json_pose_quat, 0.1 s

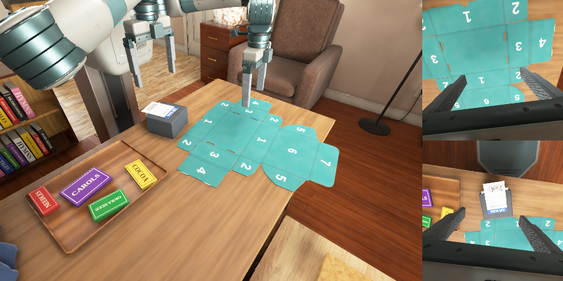R 363 -142 217, 0 0 -100, 16 99 0, 128. L 640 39 143, 7 0 -100, 1 100 0, 128. Base. Camera 839 -640 522, -36 67 -66, 87 49 2
{"right": {"position": [0.363, -0.142, 0.217], "rotation": [0.000, 0.080, 0.997, 0.001], "gripper": 0.128}, "left": {"position": [0.640, 0.039, 0.143], "rotation": [0.035, 0.004, 0.999, -0.001], "gripper": 0.128}, "base": [0.000, 0.000, 0.000]}

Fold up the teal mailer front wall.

{"right": {"position": [0.370, -0.122, 0.203], "gripper": 0.096}, "left": {"position": [0.640, 0.040, 0.131], "rotation": [0.034, 0.000, 0.999, 0.000], "gripper": 0.090}}
